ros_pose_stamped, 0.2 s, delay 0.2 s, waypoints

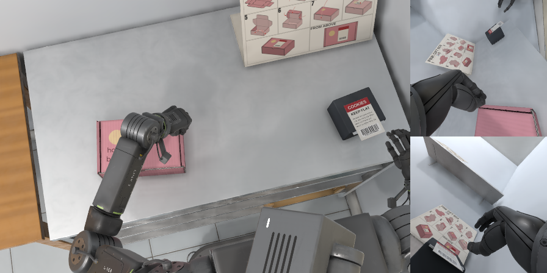R 329 -417 142, 92 15 -37, 37 6 93, 32, tips 13 17 104, 18 61 105, 4 62 105, -10 62 102, -23 64 91. L 472 129 174, 0 0 -100, -45 89 0, 0, tips 12 -34 104, 18 -40 105, 4 -42 105, -11 -42 102, -23 -44 92. Base. Camera 79 155 1402, 28 -7 -96, -23 -97 0
right_pose: {position: {x: 0.3294, y: -0.4172, z: 0.1416}, orientation: {x: 0.538, y: 0.629, z: 0.428, w: 0.364}}
right_gripper: {position: 0.0319}
right_thumb: {thumb_x: 0.0128, thumb_y: 0.0172, thumb_z: 0.1045}
right_index: {index_x: 0.0177, index_y: 0.0613, index_z: 0.1055}
right_middle: {middle_x: 0.0035, middle_y: 0.0622, middle_z: 0.1050}
right_ring: {ring_x: -0.0103, ring_y: 0.0620, ring_z: 0.1019}
right_little: {little_x: -0.0228, little_y: 0.0639, little_z: 0.0915}
left_pose: {position: {x: 0.4716, y: 0.1295, z: 0.1738}, orientation: {x: -0.231, y: 0.973, z: 0.000, w: 0.002}}
left_gripper: {position: 0.0000}
left_thumb: {thumb_x: 0.0115, thumb_y: -0.0343, thumb_z: 0.1038}
left_index: {index_x: 0.0183, index_y: -0.0405, index_z: 0.1049}
left_middle: {middle_x: 0.0037, middle_y: -0.0415, middle_z: 0.1051}
left_ring: {ring_x: -0.0106, ring_y: -0.0424, ring_z: 0.1022}
left_little: {little_x: -0.0232, little_y: -0.0441, little_z: 0.0919}
base: {forward: 0.0000, left: 0.0000, turn_left: 0.000}

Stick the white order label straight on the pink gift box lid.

right_pose: {position: {x: 0.3275, y: -0.4129, z: 0.1086}, orientation: {x: 0.538, y: 0.629, z: 0.427, w: 0.364}}
right_gripper: {position: 0.0317}
right_thumb: {thumb_x: 0.0128, thumb_y: 0.0170, thumb_z: 0.1045}
right_index: {index_x: 0.0177, index_y: 0.0615, index_z: 0.1048}
right_middle: {middle_x: 0.0035, middle_y: 0.0619, middle_z: 0.1051}
right_ring: {ring_x: -0.0104, ring_y: 0.0626, ring_z: 0.1019}
right_little: {little_x: -0.0230, little_y: 0.0644, little_z: 0.0912}
left_pose: {position: {x: 0.4717, y: 0.1296, z: 0.1737}, orientation: {x: -0.231, y: 0.973, z: 0.000, w: 0.003}}
left_thumb: {thumb_x: 0.0126, thumb_y: -0.0379, thumb_z: 0.1026}
left_index: {index_x: 0.0178, index_y: -0.0411, index_z: 0.1049}
left_middle: {middle_x: 0.0036, middle_y: -0.0410, middle_z: 0.1045}
left_ring: {ring_x: -0.0106, ring_y: -0.0429, ring_z: 0.1021}
left_little: {little_x: -0.0231, little_y: -0.0441, little_z: 0.0919}
base: {forward: -0.0001, left: -0.0006, turn_left: 0.000}
